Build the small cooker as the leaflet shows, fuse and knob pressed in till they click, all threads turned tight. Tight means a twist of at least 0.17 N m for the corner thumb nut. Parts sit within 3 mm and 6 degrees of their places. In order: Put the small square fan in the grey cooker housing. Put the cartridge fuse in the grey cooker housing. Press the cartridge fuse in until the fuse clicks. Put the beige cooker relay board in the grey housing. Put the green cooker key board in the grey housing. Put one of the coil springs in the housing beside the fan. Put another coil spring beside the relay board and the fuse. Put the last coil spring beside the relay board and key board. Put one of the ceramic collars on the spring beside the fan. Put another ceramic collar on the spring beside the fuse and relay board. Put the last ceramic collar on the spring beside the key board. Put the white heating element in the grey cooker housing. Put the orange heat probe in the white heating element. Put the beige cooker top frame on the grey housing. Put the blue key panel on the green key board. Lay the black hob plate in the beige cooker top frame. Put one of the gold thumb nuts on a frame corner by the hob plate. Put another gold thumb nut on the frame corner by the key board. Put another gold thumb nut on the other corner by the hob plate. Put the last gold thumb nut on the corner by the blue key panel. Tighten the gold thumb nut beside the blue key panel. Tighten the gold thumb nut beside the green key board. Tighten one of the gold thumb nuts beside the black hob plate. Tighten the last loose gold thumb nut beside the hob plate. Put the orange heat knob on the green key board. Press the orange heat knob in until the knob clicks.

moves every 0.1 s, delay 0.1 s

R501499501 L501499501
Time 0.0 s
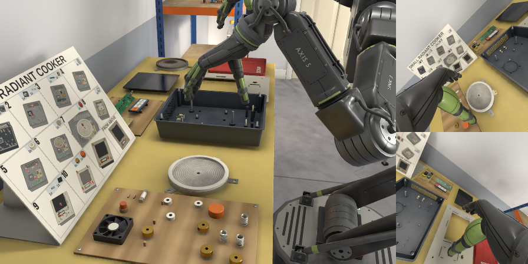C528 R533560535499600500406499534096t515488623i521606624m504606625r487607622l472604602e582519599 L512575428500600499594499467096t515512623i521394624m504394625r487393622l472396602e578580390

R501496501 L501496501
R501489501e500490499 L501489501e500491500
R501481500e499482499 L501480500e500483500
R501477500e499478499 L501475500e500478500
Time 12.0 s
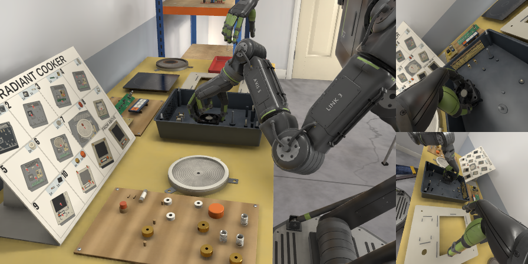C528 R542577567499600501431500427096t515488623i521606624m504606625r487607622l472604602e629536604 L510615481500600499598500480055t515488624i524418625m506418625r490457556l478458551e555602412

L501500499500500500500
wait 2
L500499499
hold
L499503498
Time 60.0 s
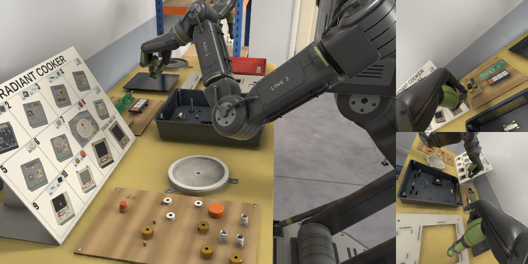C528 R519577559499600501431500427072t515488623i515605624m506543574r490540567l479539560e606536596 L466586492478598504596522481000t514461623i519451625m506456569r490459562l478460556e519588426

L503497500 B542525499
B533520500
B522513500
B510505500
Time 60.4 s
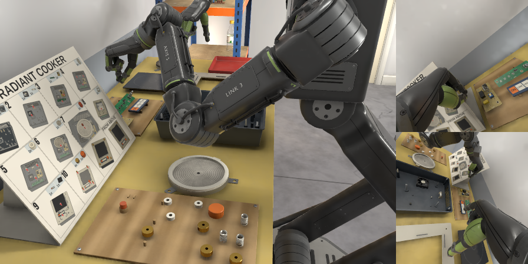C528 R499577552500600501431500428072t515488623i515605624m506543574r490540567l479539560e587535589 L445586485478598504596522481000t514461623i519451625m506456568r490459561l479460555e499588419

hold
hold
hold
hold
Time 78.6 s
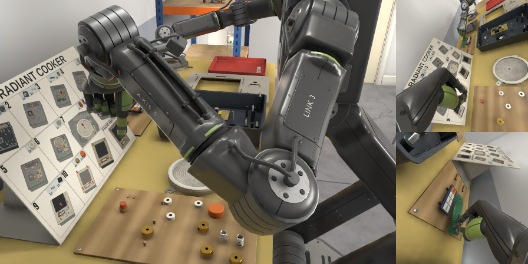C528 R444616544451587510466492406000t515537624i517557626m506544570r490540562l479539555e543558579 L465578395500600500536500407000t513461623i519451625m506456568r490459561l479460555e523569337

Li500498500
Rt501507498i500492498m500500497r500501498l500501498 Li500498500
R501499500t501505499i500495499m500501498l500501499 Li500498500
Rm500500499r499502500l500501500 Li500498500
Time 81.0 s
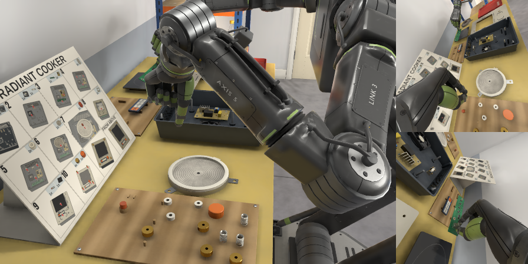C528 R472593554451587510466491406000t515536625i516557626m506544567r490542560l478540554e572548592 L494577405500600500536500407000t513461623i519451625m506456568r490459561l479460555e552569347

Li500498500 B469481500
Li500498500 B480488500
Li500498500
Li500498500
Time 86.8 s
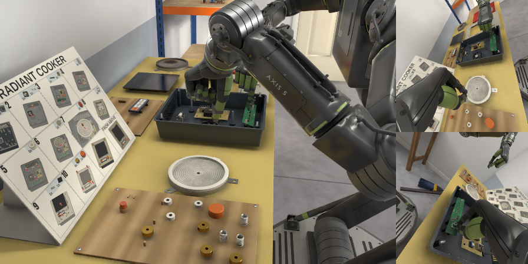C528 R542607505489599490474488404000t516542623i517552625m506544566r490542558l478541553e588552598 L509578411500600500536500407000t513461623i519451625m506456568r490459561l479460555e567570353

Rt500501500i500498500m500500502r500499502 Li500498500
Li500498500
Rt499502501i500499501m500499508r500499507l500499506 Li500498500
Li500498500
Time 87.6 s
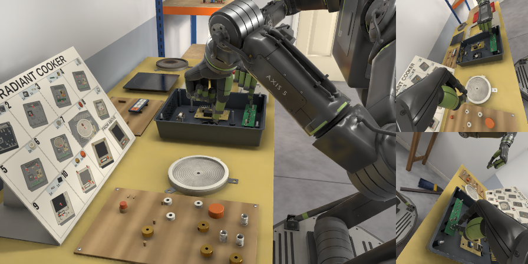C528 R542606505489599491474488404000t515536624i516558625m506543574r490540566l478539559e589552598 L509578411500600500536500407000t513462623i519450625m506456569r490459561l479460555e567570353

Lt500511501i498485499r500500502l500500502
Lt501504500i498494498
Lt501500500i498499499r500501501
Lt501499500r500501501l500501501
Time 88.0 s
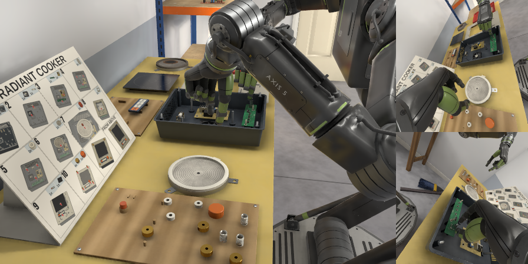C528 R542606505489599491474488404006t515532625i516561625m506543574r490541566l478539559e588552598 L509578411500600500536500407020t514478624i517429626m506456574r490459564l479460558e567570353

Lt500498500i499501500r500501501
hold
R501493501 L502498499r500500501l500501501
R501481501 L504497496500501500500t500499501
R500473508500502500500 L506502491
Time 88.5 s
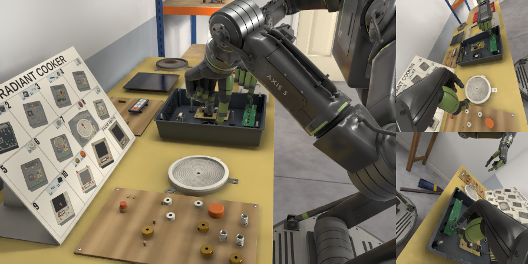C528 R542604505489599490474488404006t515532625i516561625m506543574r490541566l478539559e589551598 L510578411500600500536500407018t515476624i515430626m506456575r490460566l478461559e567569353

R500472521501505499500 L508513487500502500500
R500475534501507498500 L510522484500503500500
R499478544501509497500 L512527482499503501500
R498481550501511497500 L513529480499503501500
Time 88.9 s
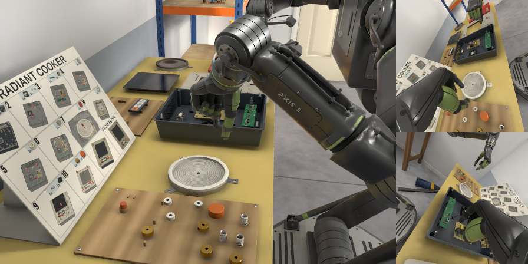C528 R541593516490599492466489407006t515532625i516561625m506543574r490541566l478539559e596545602 L513584404500600501533501405017t515475625i515430626m506456575r490460566l478461560e574572352

R498482551502511497500 L513530480499504500500
R497482551502511497500 L512530480499504500500
R497482551502511497500 L511530479499504500500
R497482550502511497500 L511529480500503500500
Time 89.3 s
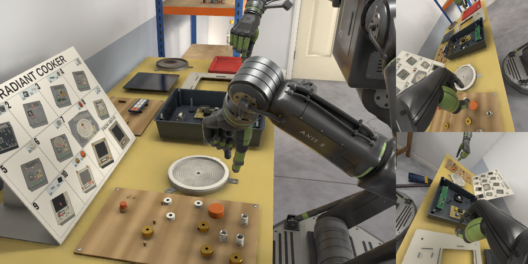C528 R541586538493600496450493414006t515532625i516561625m506543574r490541566l478539559e613539605 L518598395499600500528500404017t515475625i515430626m506456575r490460566l478461560e585579353

R497481550502511497500 L511529481500503500500
R498482548502511497500 L510526482499503500500
R498484545501510497500 L508523485499503500500
R498491536501508498500 L506519490
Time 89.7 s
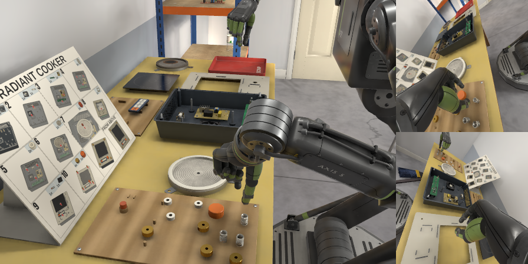C528 R540578559497600499436497423006t515532625i516561625m506543574r490541566l478539559e624536605 L523610387499600500523500403017t515475625i515430626m506456575r490460566l478461560e594584355

R498500524501505499500 L503515495
R499505513501503499500 L501510498
R499504505501501499500 L500505500
hold
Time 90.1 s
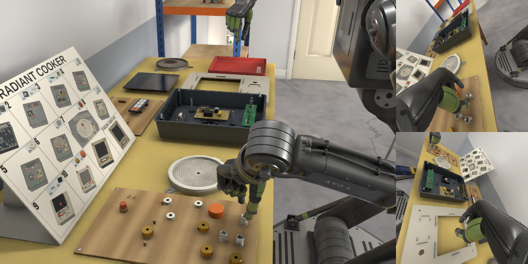C528 R540578569499600500431499427006t515532625i516561625m506543574r490541566l478539559e627536605 L524616385499600500522500403017t515475625i515430626m506456575r490460566l478461560e597586357

hold
hold
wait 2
R499500498 L499499499
hold
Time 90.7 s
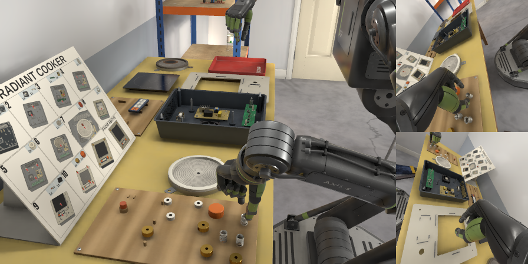C528 R540578569499600500431500427006t515532625i516561625m506543574r490541566l478539559e627536605 L524616385499600499522500403017t515475625i515430626m506456575r490460566l478461560e597586357

L499499500
hold
hold
L501506500501501500500
L501512499
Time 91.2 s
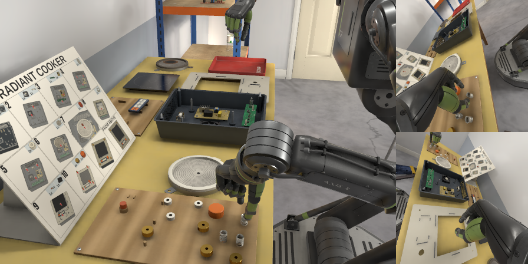C528 R540578568499600500431500427006t515532625i516561625m506543574r490541566l478539559e626536605 L524616385499600499522500402017t515475625i515430626m506456575r490460566l478461560e597586357

L501513499
L500511500
L500506500
hold
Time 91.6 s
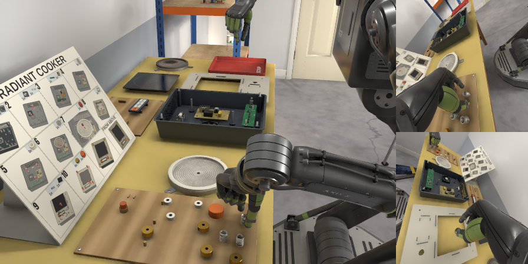C528 R540578568499600500431500427006t515532625i516561625m506543574r490541566l478539559e626536605 L524621385500600500521501402017t515475625i515430626m506456575r490460566l478461560e598587358

hold
hold
L500500500t500494500i499505500
hold
Lt500494500i500505500
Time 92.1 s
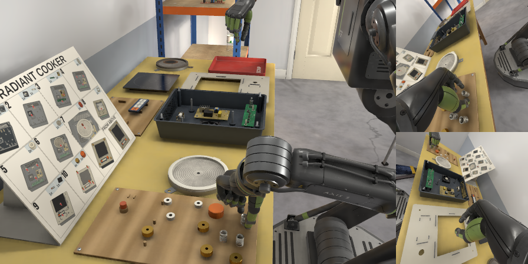C528 R540578568499600500431500427006t515532625i516561625m506543574r490541566l478539559e626536605 L524621385499600500521500402014t515473625i515432626m506456575r490460566l478461560e598587358

Lt501495500i501506500
Lt501495500i501505500
Lt500495500i500505500
Lt500495500i501505500
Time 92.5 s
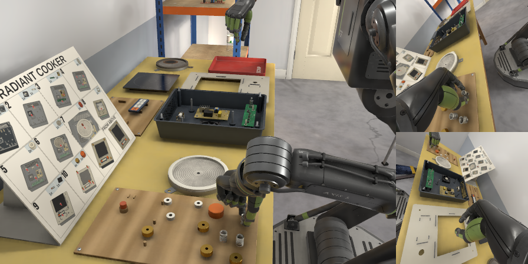C528 R540578568499600500431500427006t515532625i516561625m506543574r490541566l478539559e626536605 L524621385499600500521500402004t515466625i516438626m506456575r490460566l478461560e598587358

Lt500498499i500502499
Lt501494498i501507498m500500498r500500499l501499499
Lt501491497i501509497m500500497r500500497l501499497
L500497500i501509497
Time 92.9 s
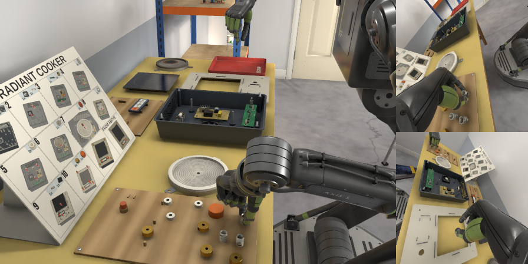C528 R540578568499600500431500427006t515532625i516561625m506543574r490541566l478539559e626536605 L524621385499600500521500402002t515465625i516440626m506456574r490460566l479461559e598587358

L500492500t501491497i502510497m500500497r500500497l501500497
L500489500m500500497r500500497l500500498
L499489500m500500497l500500498
L499492500i501509497m500500497r499500497l500500498
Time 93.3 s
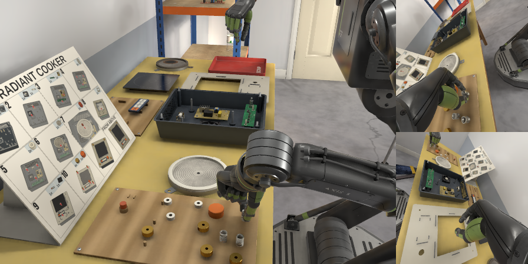C528 R540578568499600500431500427006t515532625i516561625m506543574r490541566l478539559e626536605 L524618385499600500521500402002t515465624i516441626m507456570r491460562l479460556e597586357

L500496500
Lm500500497r500500497l500499498
hold
Lm500500497r500499498l500499498
L499496504500499500500
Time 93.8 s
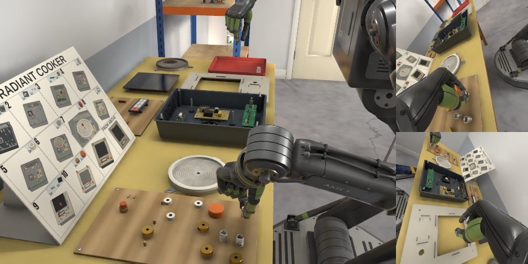C528 R540578568499600500431500427006t515532625i516561625m506543574r490541566l478539559e626536605 L524617385499600500521500402002t515465624i516441625m507456566r490460558l479460553e597586357

L496489510500497500500m500500497r500499499l500499498
L492486521500494500500
L487489535500490500500m500499498r500499499e488508507
L484492544500487500500e485512511
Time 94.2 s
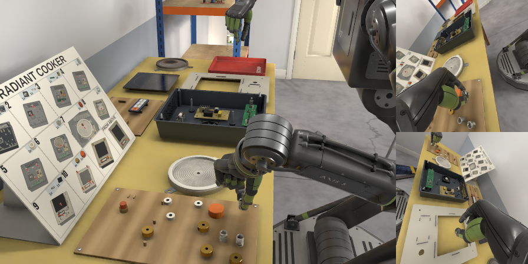C528 R540578568499600500431500427006t515532625i516561625m506543574r490541566l478539559e626536605 L522613389500600500526500403002t515465624i516441625m507456563r490459557l478459551e595586357

L483492548501485500500
L483491550501484500500r499499499
L482492550500484500500
L482492550500485500500
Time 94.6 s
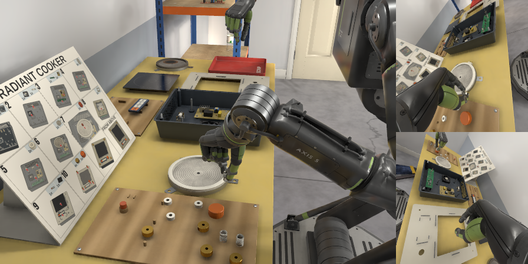C528 R540578568499600500431500427006t515532625i516561625m506543574r490541566l478539559e626536605 L515610409500600500546500411002t515465624i516441625m507455562r490458556l478458551e587590362

L482492550501485500500e468515527
L483491549501485500500e467516534
L483491549500484500500e466515538
L483492549500484501500
